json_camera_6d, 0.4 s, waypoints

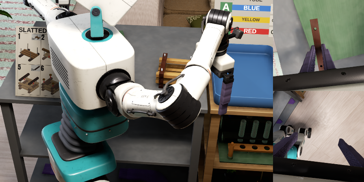R 220 19 1378, 0 80 60, 45 54 -71, 128. L -347 -339 2295, 0 79 61, 4 61 -79, 19. Base. Camera 2033, 0 -80 -60
{"right": {"position": [0.220, 0.019, 1.378], "rotation": [0.895, -0.269, 0.357, 0.447, 0.540, -0.714], "gripper": 0.128}, "left": {"position": [-0.347, -0.339, 2.295], "rotation": [0.999, -0.025, 0.032, 0.040, 0.608, -0.793], "gripper": 0.019}, "base": [0.000, 0.000, 0.000]}

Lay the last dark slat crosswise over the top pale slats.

{"right": {"position": [0.221, 0.019, 1.378], "rotation": [0.895, -0.269, 0.357, 0.447, 0.540, -0.713], "gripper": 0.128}, "left": {"position": [-0.270, -0.335, 2.240], "rotation": [0.976, 0.131, -0.171, -0.216, 0.586, -0.781], "gripper": 0.000}, "base": [0.000, 0.000, 0.000]}
